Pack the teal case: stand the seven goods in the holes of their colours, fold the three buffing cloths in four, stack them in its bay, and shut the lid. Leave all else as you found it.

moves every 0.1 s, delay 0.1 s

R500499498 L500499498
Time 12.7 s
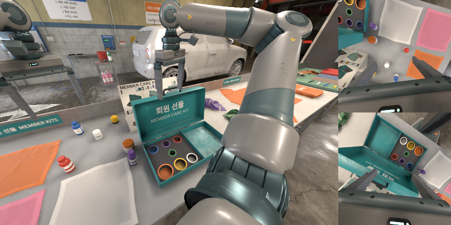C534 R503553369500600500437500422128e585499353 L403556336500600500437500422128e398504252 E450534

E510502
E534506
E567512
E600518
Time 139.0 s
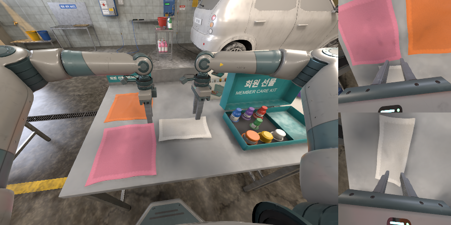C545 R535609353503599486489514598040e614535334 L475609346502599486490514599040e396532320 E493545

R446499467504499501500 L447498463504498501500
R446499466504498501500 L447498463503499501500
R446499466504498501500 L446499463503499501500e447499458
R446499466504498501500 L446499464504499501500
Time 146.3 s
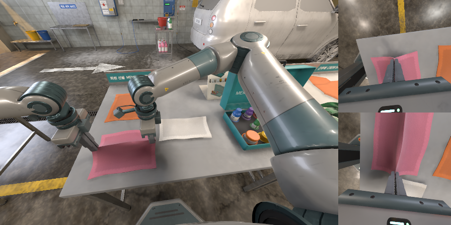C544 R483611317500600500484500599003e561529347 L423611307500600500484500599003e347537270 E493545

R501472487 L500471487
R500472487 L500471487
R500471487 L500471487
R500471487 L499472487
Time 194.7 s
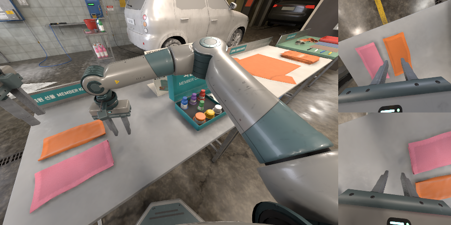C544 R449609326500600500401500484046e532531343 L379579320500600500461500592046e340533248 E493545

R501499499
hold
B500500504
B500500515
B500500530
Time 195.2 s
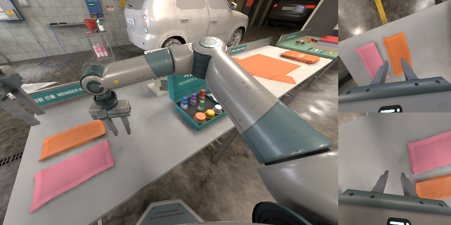C544 R449609326500600500401500484046e531531343 L379579320500600500461500592046e340533247 E493545

B500500545
B500500558
B500500567
B500500571
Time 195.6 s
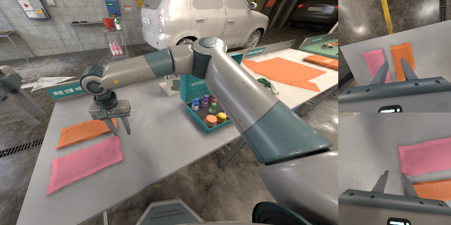C544 R448609326500600500401500484046e531531342 L378579320500600500461500592046e340533247 E493545

B500500571
B500500568
B500500560
B500500549
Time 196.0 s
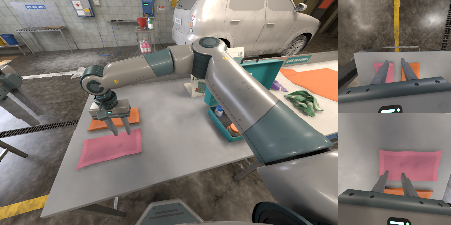C544 R449609326500600500401500484046e532531343 L379579320500600500461500592046e341533247 E493545

B500500534
B500500518
hold
hold
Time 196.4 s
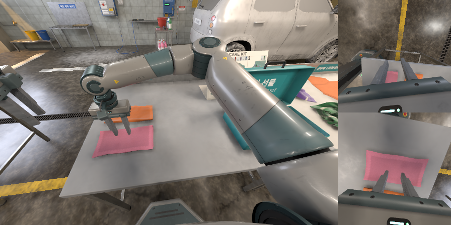C544 R449609326500600500401500484046e532531343 L379579321500600501461499592046e341533248 E493545

hold
hold
R500500499
R500507499
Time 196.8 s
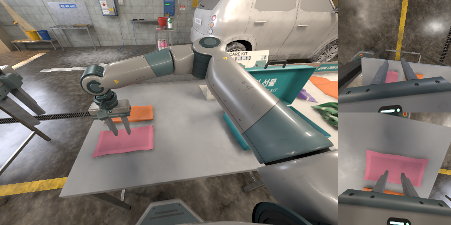C544 R449609326500600500401500484046e531531343 L379579320500600500461500592046e340533247 E493545

R500516499
R499525498
R498530497
R498527497
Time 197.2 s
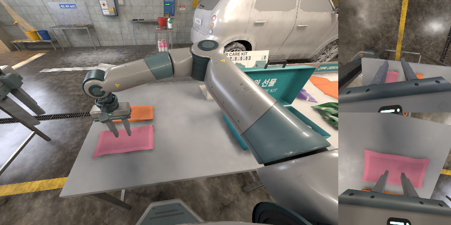C544 R448615326500600500401500485046e530536343 L379579320500600500461500592046e340533248 E493545

R500521498
R501515499
R501511499
R501507499
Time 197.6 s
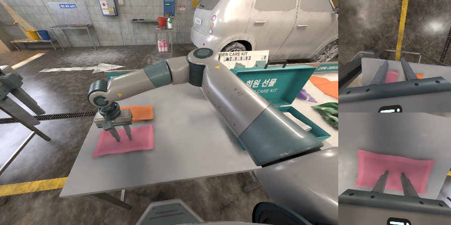C544 R448621325500600500401500484046e530539343 L379579320500600500461500592046e340533247 E493545

hold
hold
R501501500500500500494
hold
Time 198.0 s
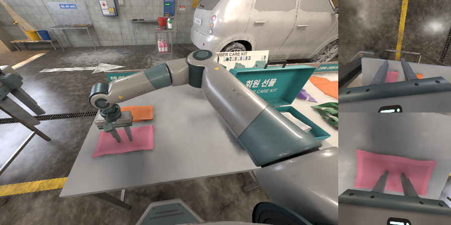C544 R448623325500600500401500484046e529540344 L379579320500600500461500592046e340533248 E493545

R501501499500500500494
hold
R501501499500500500494
hold
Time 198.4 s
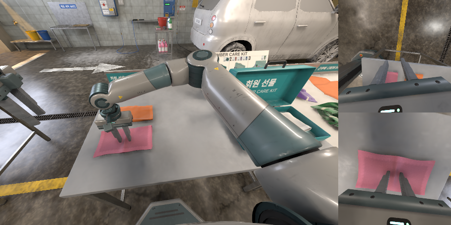C544 R448623325500600500401500484029e529540344 L379579320500600500461500592046e340533248 E493545

R501502499500500500494
hold
R502501499500500500494
hold
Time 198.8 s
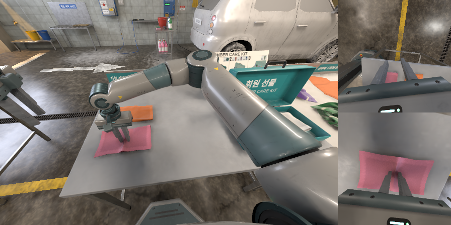C544 R447623325500600500401500484017e529540344 L379579320500600500461500592046e340533248 E493545

R502501499500500500494
hold
R501501499500500500496
hold
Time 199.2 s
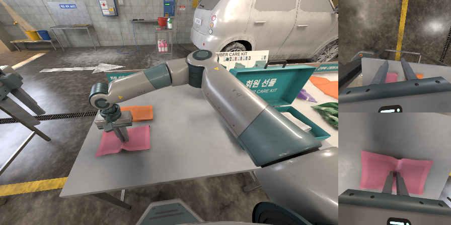C544 R448623325500600500401500484007e529540344 L379579320500600500461500592046e340533248 E493545

R501501499500500500497
hold
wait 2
R502494500
R502486499
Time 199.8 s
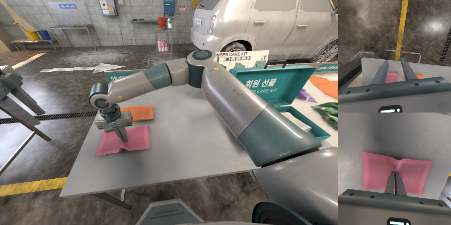C544 R447623325500600500401500484004e529540344 L379579320500600500461500592046e340533248 E493545

R502478499
R502473499
R503468498
R504466498
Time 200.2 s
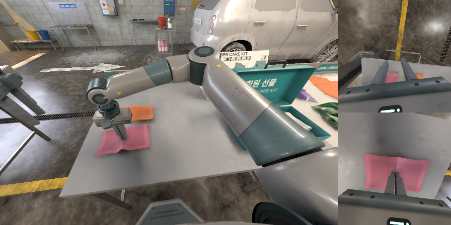C544 R448618325500600500401500484004e530537343 L379579320500600500461500592046e340533247 E493545

R505464497
R505463497
R505463497
R505462497
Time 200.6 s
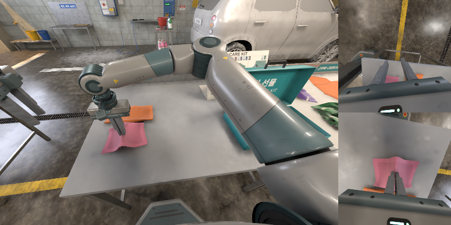C544 R449605325500600500401500484004e532528342 L379579320500600500461500592046e340533248 E493545

R505462497e504477495
R506462497
R506463497
R505464497
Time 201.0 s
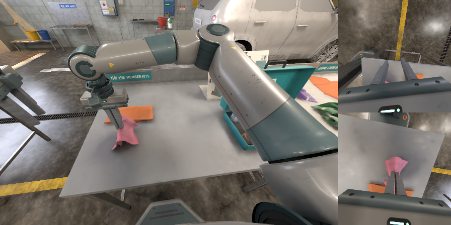C544 R450594324500600500401500484004e533523341 L379579320500600500461500592046e340533247 E493545

R505468497
R504473498
R503483498
hold
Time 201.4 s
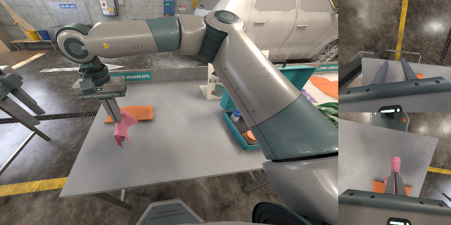C544 R452584324500600500401500484004e535517340 L379579320500600500461500592046e340533248 E493545

hold
hold
hold
hold
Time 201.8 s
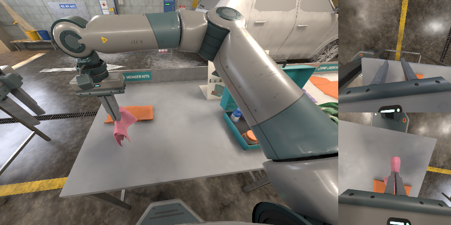C544 R452581324500600500401500484004e535516339 L379579320500600500461500592046e340533248 E493545

hold
R502499499
hold
hold
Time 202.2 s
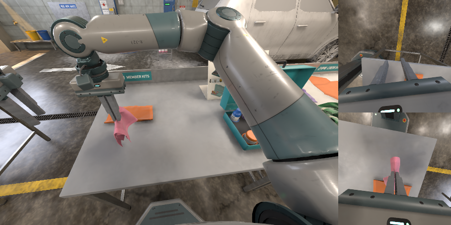C544 R452581323500600500401500484004e535516339 L379579320500600500461500592046e340533248 E493545

hold
hold
hold
hold
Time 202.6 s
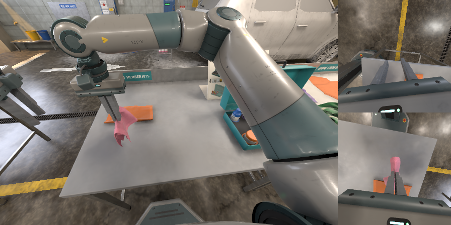C544 R452581323500600500401500484004e535516339 L379579320500600500461500592046e340533248 E493545

hold
B500500492
B500500478
B500500461
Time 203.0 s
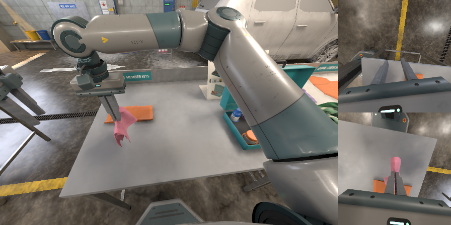C544 R452581324500600500401500484004e535516339 L379579320500600500461500592046e341533248 E493545

B500500448
B500500437
B500500431
R501499499 B500500428
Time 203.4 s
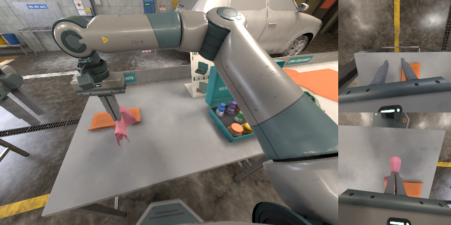C544 R452581324500600500401500484004e539516338 L379579321500600500461500592046e341533252 E493545

B500500430
B500500435
B500500444
B500500457
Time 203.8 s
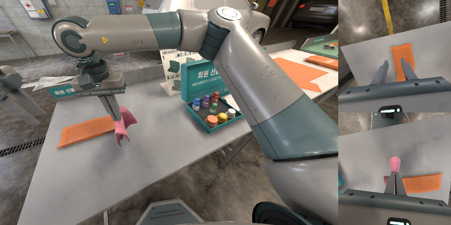C544 R452582324500600500401500484004e538516339 L379579320500600500461500592046e341533250 E493545

B500500472
hold
hold
hold
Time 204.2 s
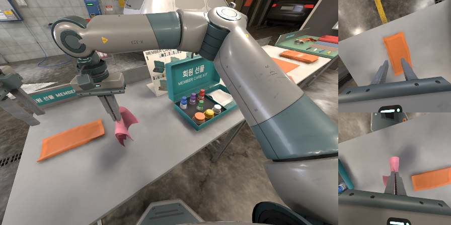C545 R452582323500600500401500484004e535516339 L378579320500600500461500592046e340533247 E493545

R503499500 B500500499
R511498502501502500500
R521496505501505500500
R534494509502508500500
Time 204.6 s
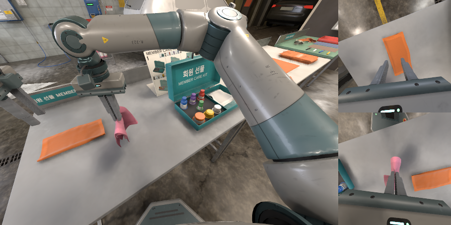C544 R453582324500600500401501484004e536516340 L379579320500600500461500592046e341533248 E493545

R545493512503511500500
R553492514504512500500
R557491515504513500500
R558491516504514499500e553489499
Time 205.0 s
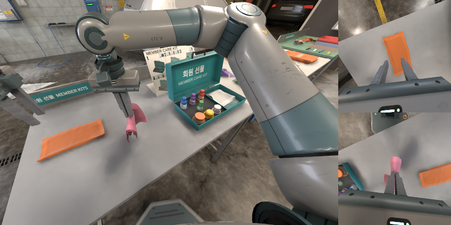C544 R465580328500600504400500495004e549513341 L379579320500600500461500592046e340533248 E493545

R559491516504514499500
R559491516504514499500
R559491515504514499500
R557491515504514499500
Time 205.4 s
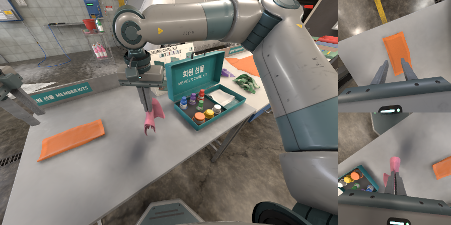C544 R484577334501600508401500510004e567510341 L379579320500600500461500592046e340533247 E493545

R553492514504513499500e547495490
R543493511503510499500e538496490
R532494508503507499500
R519497504
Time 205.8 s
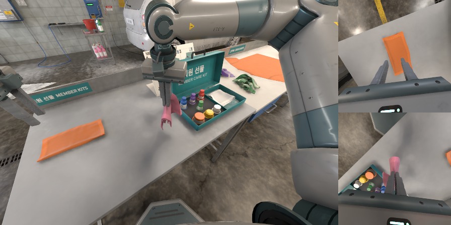C544 R501575339503599512403500525004e583509338 L378579320500600500461500592046e340533247 E493545

R510498501501502500500
R504499500500501500500
R502499499
hold
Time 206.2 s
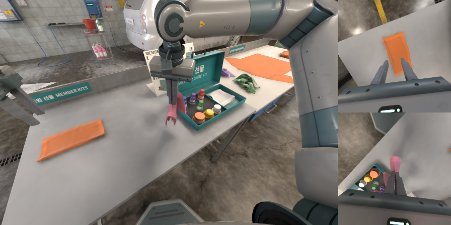C544 R506574340504599513404500528004e588508337 L378579320500600500461500592046e340533247 E493545

hold
hold
hold
hold
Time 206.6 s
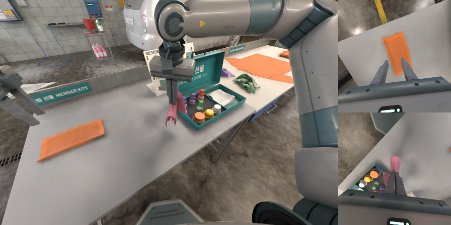C544 R506574340504599513404500528004e588508337 L378579320500600500461500592046e340533247 E493545

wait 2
R509499500500501500500
R519498501500503500500
R533497503500505500500
R544496504501506500500
R552496504500507500500e548506484
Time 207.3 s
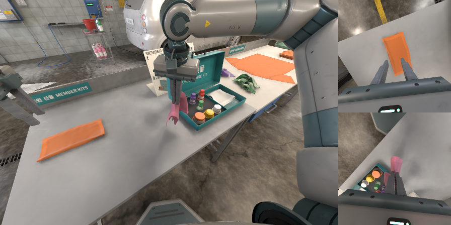C544 R512573341505599513405500531004e596509335 L378579320500600500461500592046e340533247 E493545

R556496505500507500500e550506480
R558496505500508500500
R558497506500509500500
R557498508500510500500
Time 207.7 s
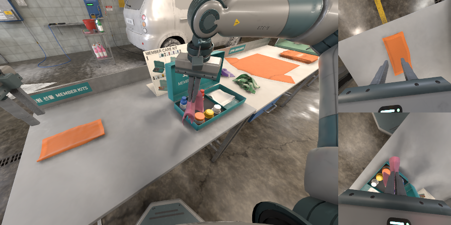C544 R527572343505599513407500538004e609511330 L378579320500600500461500592046e340533247 E493545

R557499511500511499500
R556501512500512499500e541514476
R557501513500512499500e540514474
R556502513500512500500e537513473
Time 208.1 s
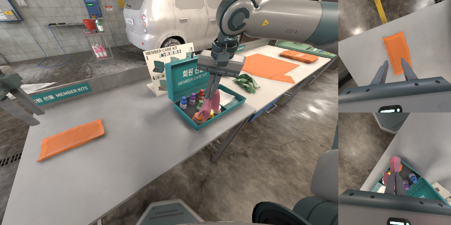C544 R546572347507599512413500549004e624516322 L378579320500600500461500592046e340533247 E493545

R556502513501512500500
R556501513501513499500
R556502513501513499500
R556502513500513499500
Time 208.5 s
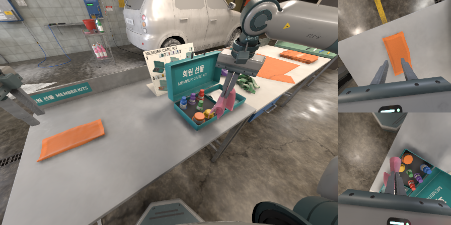C544 R566573352508599511421500562004e639522311 L378579320500600500461500592046e340533247 E493545

R556502513500513500500
R553502513500511500500
R550503513501510499500e518511480
R545505514501509499500
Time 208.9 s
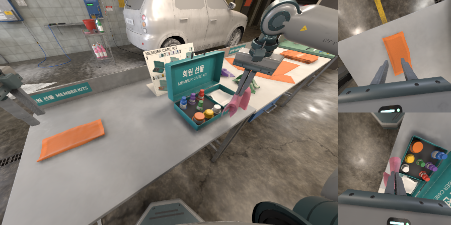C544 R582574356509599509430500571004e645527305 L378579321500600500461500592046e340533247 E493545

R540506514501508499500
R537507515500506500500
R536507515500506500500
R536508516500505500500
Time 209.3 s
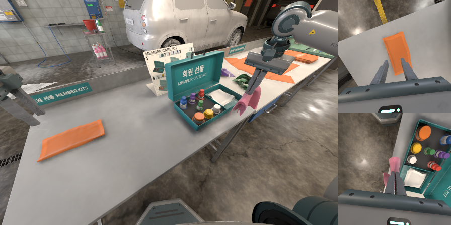C544 R596576362510599509436500577004e650530300 L378579321500600500461500592046e340533247 E493545

R535508516501505499500
R534509516501505499500
R533511515501505499500
R527515514500505500500
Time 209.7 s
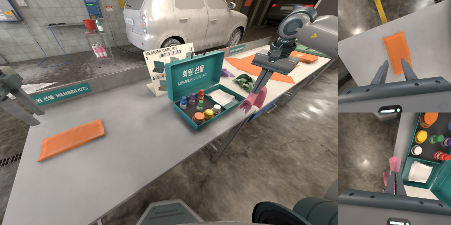C544 R607579367511599508441500581004e652533298 L378579321500600500461500592046e339533247 E493545

R521518512
R512520509e500504501
R506519506501501499500
R503512503
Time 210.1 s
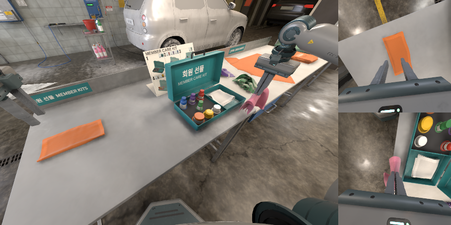C544 R615585372511599507444500583004e653536297 L378579321500600500461500592046e339533247 E493545

hold
hold
hold
hold
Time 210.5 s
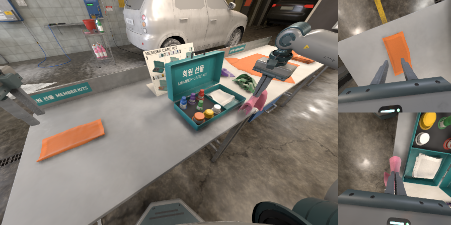C544 R616588373512599508445500583004e653536297 L378579320500600500461500592046e340533247 E493545

hold
R499499499
R498499499
hold
